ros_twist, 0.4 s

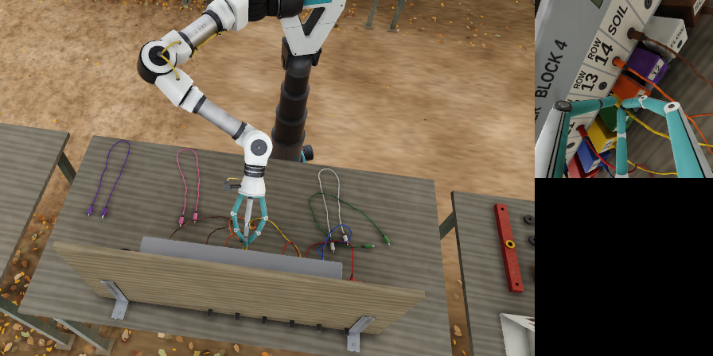R 685 -356 239, 66 -24 -71, -67 24 -71, 11, tips 0 -21 200, 7 -1 197, -8 -1 197. Base. Camera 1186 -473 1426, -50 16 -85, 23 97 5

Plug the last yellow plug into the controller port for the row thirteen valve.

twist: {linear: {x: 0.010, y: -0.005, z: -0.003}, angular: {x: 0.00, y: 0.00, z: 0.00}}
gripper: {position: 0.016}
thumb: {thumb_x: 0.000, thumb_y: 0.000, thumb_z: 0.000}
index: {index_x: 0.000, index_y: 0.000, index_z: 0.000}
middle: {middle_x: 0.000, middle_y: 0.000, middle_z: 0.000}
cmd_vel: {linear: {x: 0.000, y: 0.000}, angular: {z: 0.000}}
